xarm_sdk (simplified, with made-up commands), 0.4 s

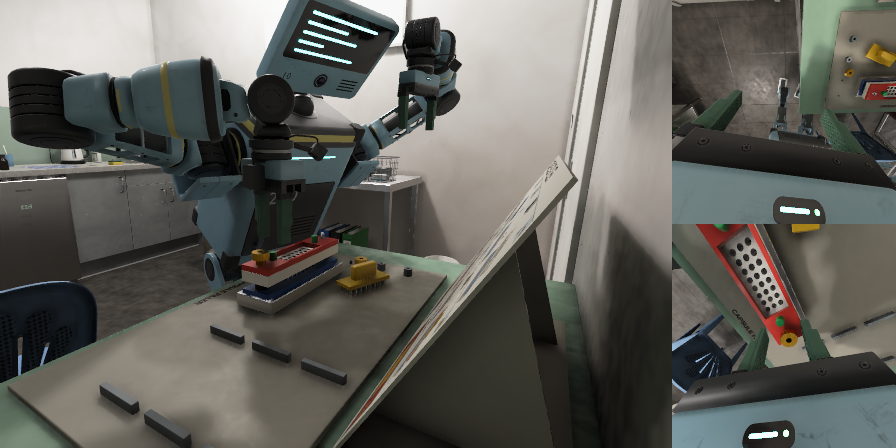R 415 -294 130, 0 0 -100, 100 1 0, 46. L 370 177 322, 0 0 -100, 0 -100 0, 110. Base. Camera 898 -627 282, -69 69 -23, 70 71 2
right.set_servo_cartesian([414.9, -294.4, 129.7, 179.8, 0.3, 90.5])
right.set_gripper_position(353)
left.set_servo_cartesian([370.2, 177.0, 322.3, 180.0, 0.0, 0.0])
left.set_gripper_position(850)
base.move(0.0, 0.0, 0.0)

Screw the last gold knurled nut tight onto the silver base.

right.set_servo_cartesian([413.7, -261.7, 127.9, 179.9, 0.3, 133.3])
left.set_servo_cartesian([370.6, 177.1, 322.1, 179.9, 0.0, 0.0])
base.move(0.1, 0.0, 0.0)
